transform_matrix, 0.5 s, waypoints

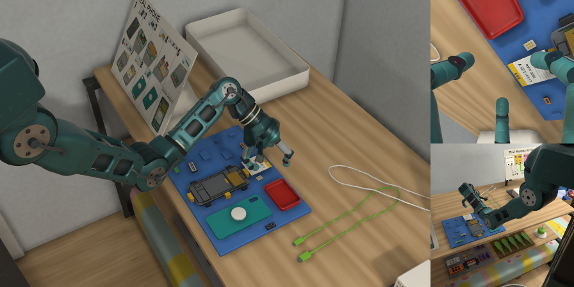R 573 -238 83, 21 -15 -96, 11 99 -13, 76, tips 0 -46 153, 40 23 153, -40 23 152. Base. Camera -262 -603 1041, 60 38 -70, 49 -87 -5
matrix: -0.971 0.109 0.213 0.573 0.077 0.985 -0.153 -0.238 -0.227 -0.132 -0.965 0.083; gripper: 0.076; thumb: 0.000 -0.046 0.153; index: 0.040 0.023 0.153; middle: -0.040 0.023 0.152
base: 0.000 0.000 0.000

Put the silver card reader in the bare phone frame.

matrix: -0.971 0.109 0.214 0.573 0.077 0.985 -0.153 -0.238 -0.227 -0.133 -0.965 0.060; gripper: 0.075; middle: -0.040 0.023 0.153
